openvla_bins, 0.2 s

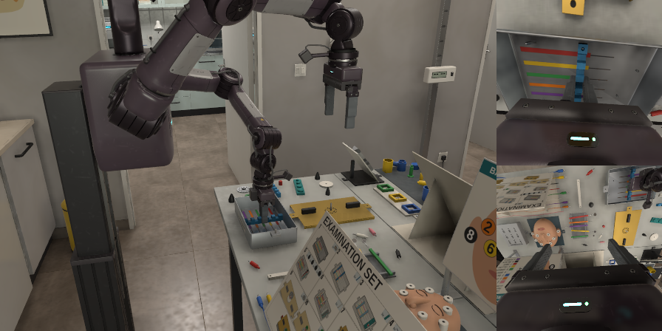R 217 -117 958, 2 93 38, -20 -37 91, 110. L 52 179 1362, 2 93 38, 23 36 -90, 13. Base. Camera 709, -3 -93 -38

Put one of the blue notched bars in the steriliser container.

128 128 128 128 128 128 255 128 131 129 128 128 128 0 128 128 128
